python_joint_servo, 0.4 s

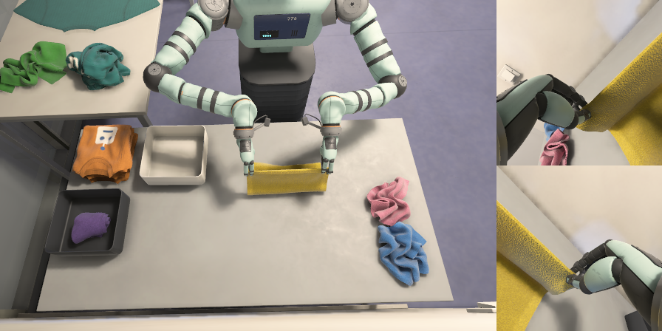R joints 82 55 -72 112 51 -86 111, 607 -123 887, 32 1 -95, 95 0 32, 0, tips 17 34 104, 18 48 106, 3 43 103. L joints 60 42 -43 111 46 -99 93, 606 122 886, 31 0 -95, -95 0 -31, 0, tips 14 -35 103, 18 -48 105, 3 -46 104. Torso joints 174. Base. Camera 1013 -107 1797, -42 -2 -91, 2 100 -3
right.servo_j([1.423, 0.967, -1.262, 1.949, 0.884, -1.506, 1.937])
right.gripper.move(0.000)
right.move_thumb(0.017, 0.034, 0.104)
right.move_index(0.018, 0.048, 0.106)
right.move_middle(0.003, 0.043, 0.103)
left.servo_j([1.045, 0.736, -0.748, 1.934, 0.809, -1.728, 1.616])
left.gripper.move(0.000)
left.move_thumb(0.014, -0.035, 0.103)
left.move_index(0.018, -0.048, 0.105)
left.move_middle(0.003, -0.046, 0.104)
torso.move(0.174)
base.move(0.000, 0.000, 0.000)

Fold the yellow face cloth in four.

right.servo_j([1.531, 1.023, -1.228, 2.000, 1.141, -1.585, 1.903])
right.move_thumb(0.015, 0.048, 0.098)
right.move_index(0.017, 0.035, 0.101)
right.move_middle(0.003, 0.042, 0.103)
left.servo_j([1.128, 0.762, -0.680, 1.988, 1.075, -1.931, 1.676])
left.move_thumb(0.014, -0.047, 0.098)
left.move_index(0.017, -0.038, 0.101)
left.move_middle(0.004, -0.044, 0.103)
